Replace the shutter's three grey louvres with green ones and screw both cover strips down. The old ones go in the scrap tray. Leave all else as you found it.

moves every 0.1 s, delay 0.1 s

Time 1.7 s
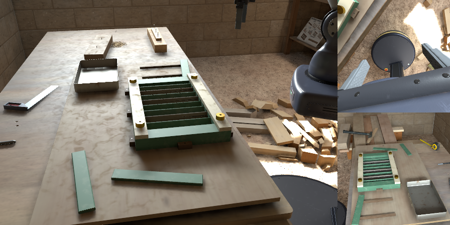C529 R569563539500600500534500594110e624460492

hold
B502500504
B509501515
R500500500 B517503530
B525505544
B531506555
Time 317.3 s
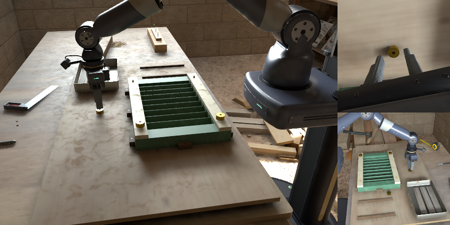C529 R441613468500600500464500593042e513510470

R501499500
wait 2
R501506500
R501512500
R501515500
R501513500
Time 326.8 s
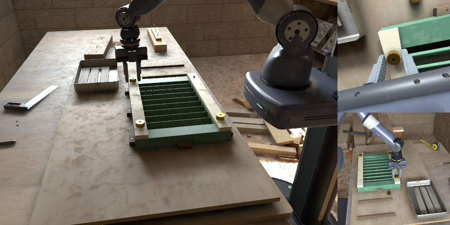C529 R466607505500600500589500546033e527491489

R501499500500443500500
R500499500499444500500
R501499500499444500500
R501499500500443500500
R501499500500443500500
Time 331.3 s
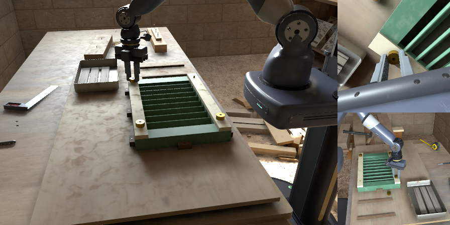C529 R466607505500600500587500451023e527491489

R501500500500556500500
R501500500500556500500
R501499500500552500500
R501499500500533500500
R501499500500511500500
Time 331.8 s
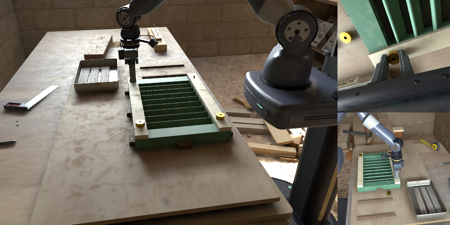C529 R466607505500600500498500400023e527491490

hold
hold
R501499500500500500510
hold
hold
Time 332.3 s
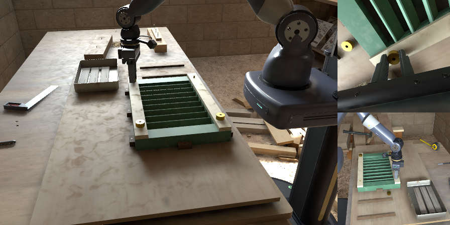C529 R466607505500600500493500400032e527491490

hold
R500500500500496500500
R500500500500477500500
R501499500500456500500
R501499500500446500500
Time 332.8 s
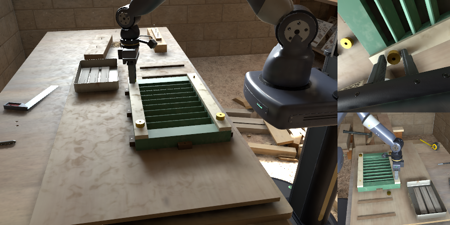C529 R466607505500600500517500401033e527491489

R501499500500445500500
R501500500499444500500
R501499500499444500500
R501499500500444500500
R501499500500444500500
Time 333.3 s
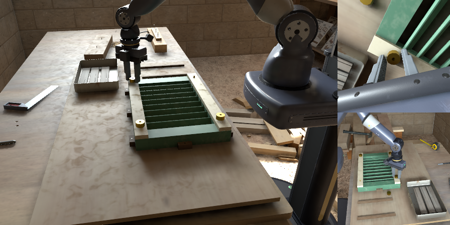C529 R466607505500600500593500464033e527491489

R501500500499444500500
R501500500499444500500
R501499500500444500500
R501499500500443500500
R500499500499444500500
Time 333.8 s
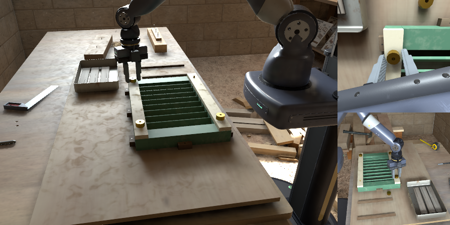C529 R466607505500600500577499563033e527491489

R500500500499445500500
R501499500500445500500
R501499500500443501500
R501499500499443501500
R501500501500444500500
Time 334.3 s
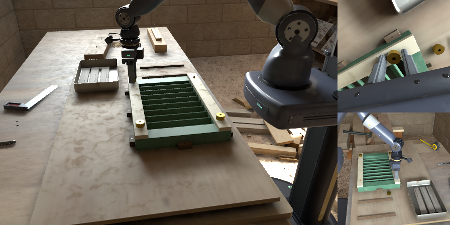C529 R466607505500600500484500599033e527491490

R501499500500445500500
R501499500500444500500
R501499500500444500500
R501500500500444500500
R500500500500444500500
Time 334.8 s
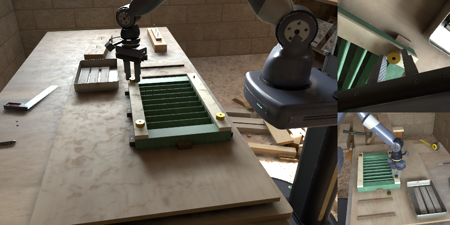C529 R466607505500600500407500536033e527491489

R500499500499444500500
R501499500499444500500
R501499500500449500500
R501499500500468501500
R501499500500488501500
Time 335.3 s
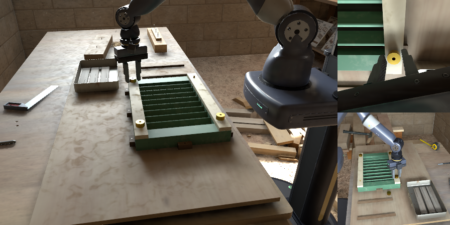C529 R466607505500600500418500442033e527491489

R501499500500498500500
R501500500500500500467
R501500500
hold
hold
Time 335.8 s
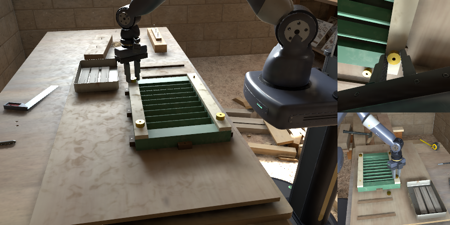C529 R466607505500600500421500438024e527491490

R501499500500504500500
R501499500500524500500
R501499500500544500500
R501499500500554500500
R501499500500556500500
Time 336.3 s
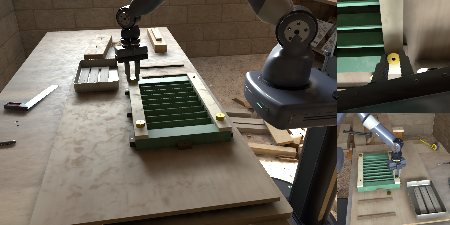C529 R466607505500600500402500478023e527491490

R501499500500555500500
R501499500500556499500
R501499500500557499500
R501499500500556499500
R501499500500555499500
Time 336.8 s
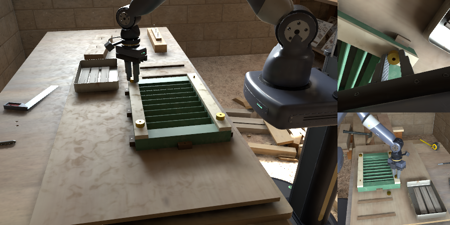C529 R466607505499600500432500573023e527491490

R501499500500556499500
R501499500500556499500
R501499500500557499500
R501499500501556500500
R501499500501556500500
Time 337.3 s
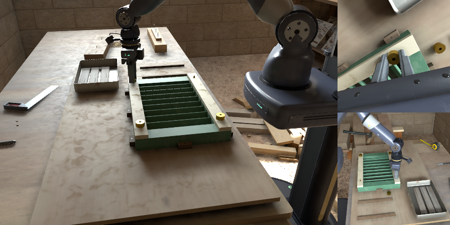C529 R466607505500600500530500595023e527491490

R501499500500555500500
R501499500500555500500
R501499500500557499500
R501499500500556499500
R501499500501557500500
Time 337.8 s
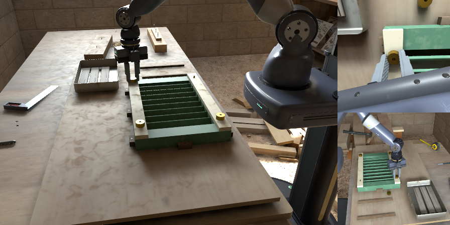C529 R466607505500600500597500523023e527492490

R501499500501557500500
R501499500500556499500
R501499500500556500500
R501499500500557500500
R501499500500556499500
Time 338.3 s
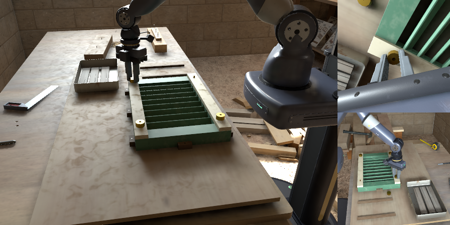C529 R466607505500600500568500427023e527491490

R501499500500556499500
R501499500500551500500
R501499500500533500500
hold
hold
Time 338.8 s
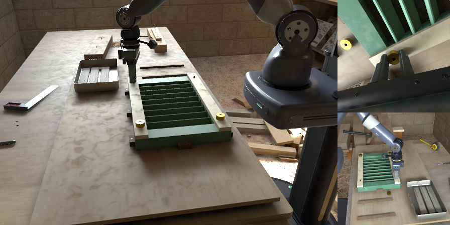C529 R466607505500600500493500400023e527491490

hold
R501499500500500500510
hold
hold
hold
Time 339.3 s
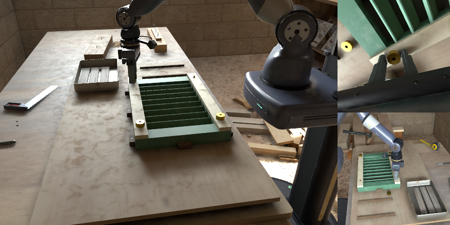C529 R466607505500600500493500400033e527491490

R501499500500488500500
R501499500500465500500
R500499500500449500500
R500500500500444500500
R501500500500444500500
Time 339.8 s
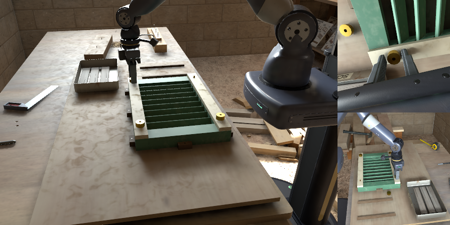C529 R466607505500600500546500411033e527492490

R501499500500445500500
R501499500499444500500
R501499500499444500500
R501499500500445500500
R501499500500444500500
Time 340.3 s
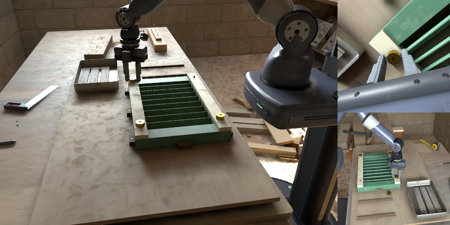C529 R466607505500600500600500496033e527492489

R501500500499445500500
R501500500499443500500
R501499500500443500500
R501499500500444500500
R501499500499445500500
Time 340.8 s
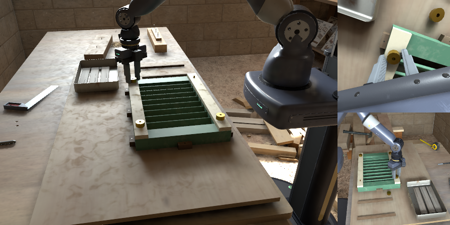C529 R466607505500600500554500584033e527491489

R501500500499444500500
R501499500500444500500
R501499500500444500500
R500499500500443501500
R500500500499443500500
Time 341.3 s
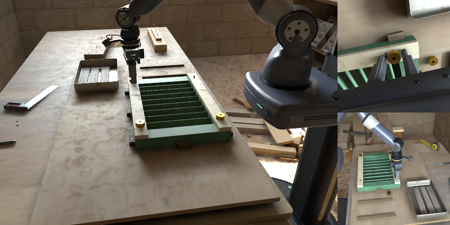C529 R466607505500600500455500589033e527491489

R501499500500444500500
R501499500500445500500
R501499500500444500500
R501500500499443500500
R501500500499444500500
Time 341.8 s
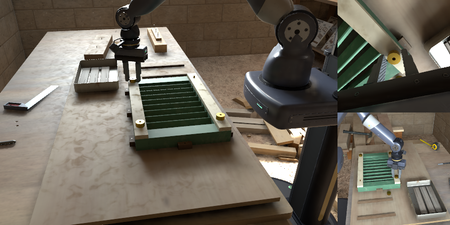C529 R466607505500600500400500505033e527492489

R501499501500444500500
R501499500500457501500
R501499500500479501500
R501499500500495500500
hold
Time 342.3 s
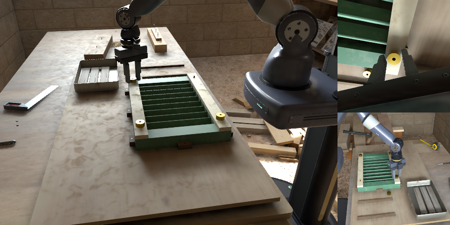C529 R466607505500600500421500438033e527491489

R500500500500501500467
hold
R501499500
hold
hold
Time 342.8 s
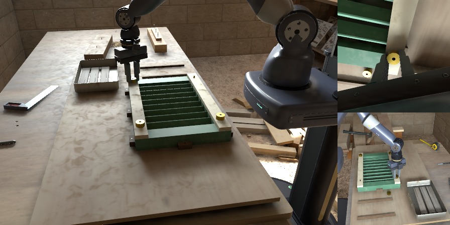C529 R466607505500600500421500439023e527492489

hold
R501499500500512500500
R501499500500534500500
R501499500500550500500
R501499500500556500500
R501499500500557500500
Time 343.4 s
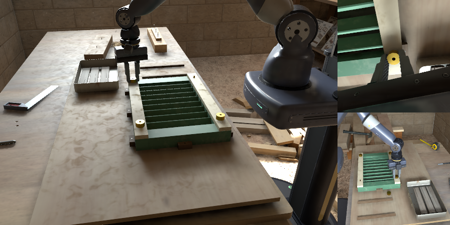C529 R466607505500600500401500488023e527492490

R501499500501556500500
R501499500501556500500
R501499500500556500500
R501499500500556500500
R501499500500555500500
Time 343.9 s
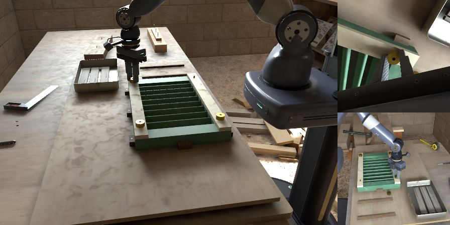C529 R466607505500600500440500580023e527492490

R501499500501557500500
R501499500501555499500
R501499500500556500500
R501499500500557500500
R501499500500557500500
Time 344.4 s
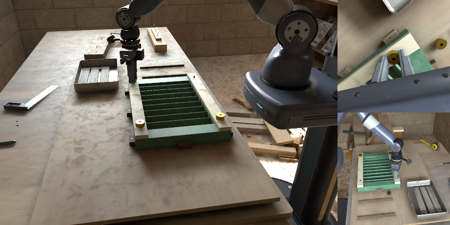C529 R466607505500600500539500592023e527492490

R501499500501556500500
R501499500501556500500
R501499500501556500500
R501499500500557500500
R501499500500557500500
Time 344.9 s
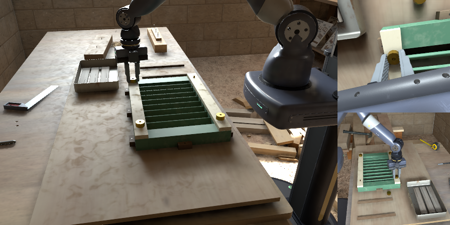C529 R466607505500600500599500513023e527492490

R501499500500556499500
R501499500500556499500
R501499500501556499500
R501499500500556499500
R501499500500556500500
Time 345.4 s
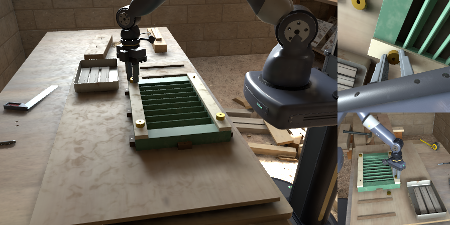C529 R466607505500600500560500420023e527492490

R501499500500556500500
R501499500500544500500
R501499500500522500500
hold
hold
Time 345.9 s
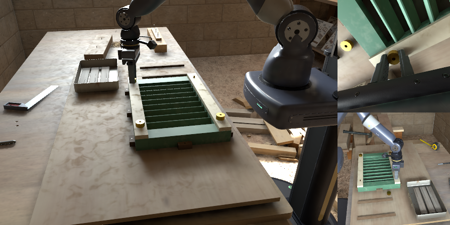C529 R466607505500600500493500400023e527492490

R501499500500500500510
hold
hold
hold
R501499500500497500500
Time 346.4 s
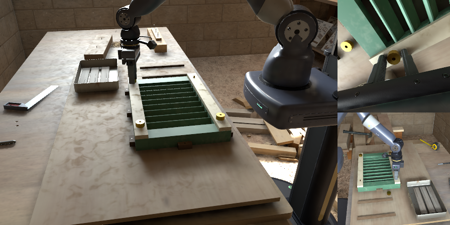C529 R466607505500600500493500400033e527492490

R501499500500479500500
R501499500500459500500
R501500500500450500500
R501500500500448500500
R501499500500447500500
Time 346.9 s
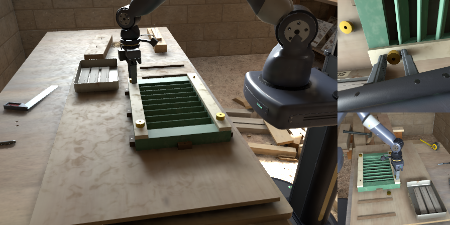C529 R466607505500600500550500414033e527492489

R501499500499448500500
R501499500499448500500
R500500500500449500500
R500499500500448500500
R501499500500448500500
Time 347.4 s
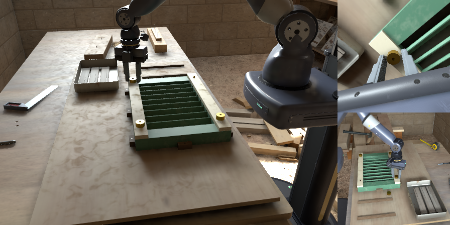C529 R466607505500600500600500493033e527492489

R501499500499448500500
R501499500499448500500
R501500501500449500500
R501499500500448500500
R501499500499447500500
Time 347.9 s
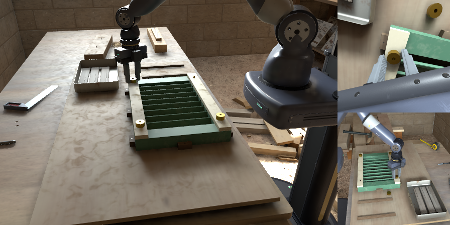C529 R466607505500600500563500578033e527492489

R501499500499448500500
R501500500500449500500
R501500500500448501500
R501499500500448500500
R501499500500452500500
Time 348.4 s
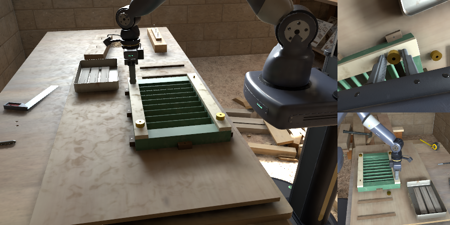C529 R466607505500600500471500596033e527492490

R500499500500469500500
hold
R501499500
R501500500500500500467
hold
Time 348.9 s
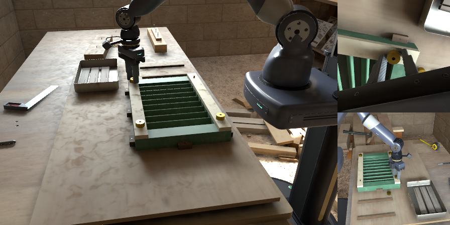C529 R466607505500600500439500579033e527492489

hold
R501499500
R501499500500504500500
R501499500500523500500
R501499500500543500500
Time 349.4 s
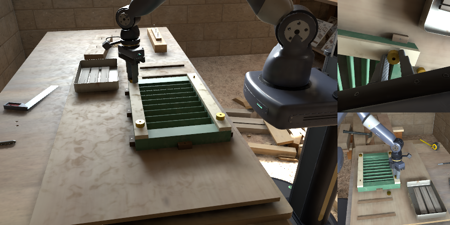C529 R466607505500600500443500582023e527492489

R501499500500553500500
R501499500500555500500
R501499500500554500500
R501499500501555500500
R501499500501556500500
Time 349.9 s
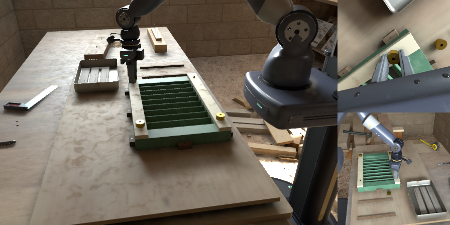C529 R466607505500600500537500593023e527492490

R501499500501556500500
R501499500501555500500
R501499500501554500500
R501499500501554500500
R501499500501554499500
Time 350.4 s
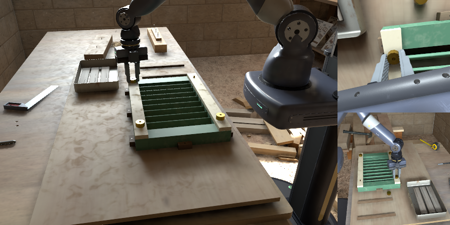C529 R466607505500600500597500525023e527492490

R501499500500555499500
R501499500500555500500
R501499500500555500500
R501499500500555500500
R501499500500555499500
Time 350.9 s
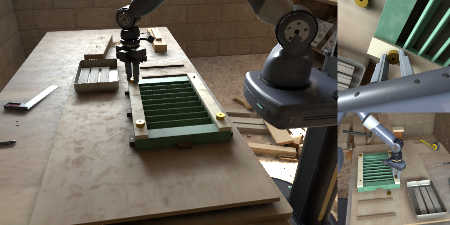C529 R466607505500600500565500424023e527492490

R501499500500553499500
R501499500500535500500
hold
hold
hold
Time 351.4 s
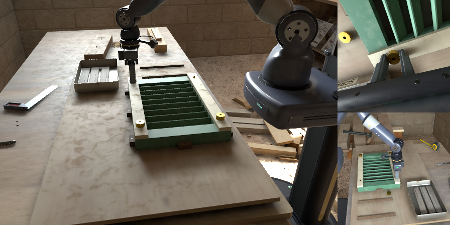C529 R466607505500600500512500401024e527492490

R501499500500502500513
hold
hold
R501500500500500500500
R501493500500496500500
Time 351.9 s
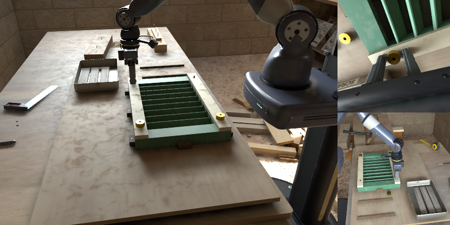C529 R466607505500600500511500401037e527492490

R501482500500490500500
R503478505500477500504
R506485513500460500500
R510493520500450500500
R512496524500447500500
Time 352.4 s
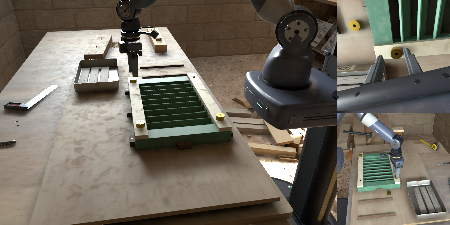C529 R468600509500600500553500415041e531488491

R512498526499446500500
R513499527499445500500
R512500526500446500500
R512501525500446500500
R511505521500446500500
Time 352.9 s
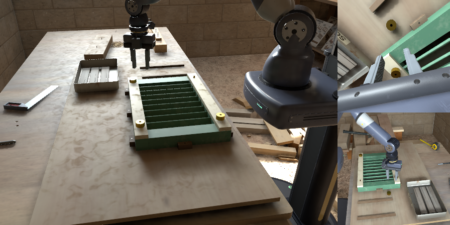C529 R474600523500600500600500499041e534487498

R509509518500446500500
R507513514500446500500
R505518510500446500500
R503522506500447500500
R502524503500449500500
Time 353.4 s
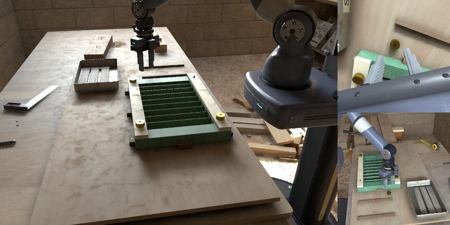C529 R478607531500600500554500584041e532492503

R501518500500462500500
R501508499500482500500
hold
R501499500
hold
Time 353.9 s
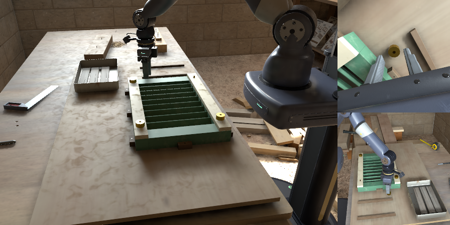C529 R478613531500600500513500599041e530494505

R500503500
R500509501
R500514501
R500515501
R500511500
R501504500
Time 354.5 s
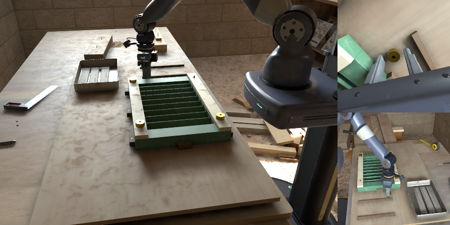C529 R477619532501600500513500599041e528499506

hold
hold
R500499500500500501460
R500499500500500501460
R501499500500500500464
